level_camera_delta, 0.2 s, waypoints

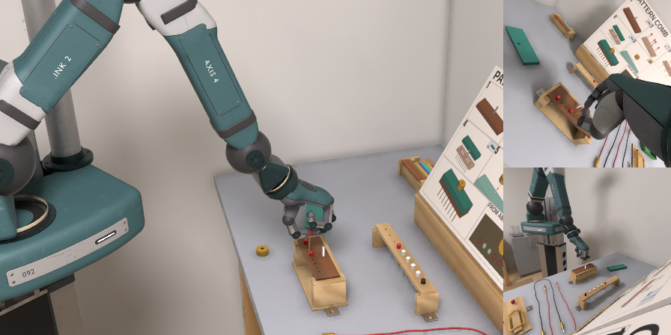R 65 730 1170, 0 100 0, 95 0 32, 0, tips 18 36 106, 19 55 107, 6 45 65. Base. Camera 837, -3 44 90, 100 6 0

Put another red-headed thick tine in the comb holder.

R503504498500500500500t500503499i500497499m500500500 B500500500
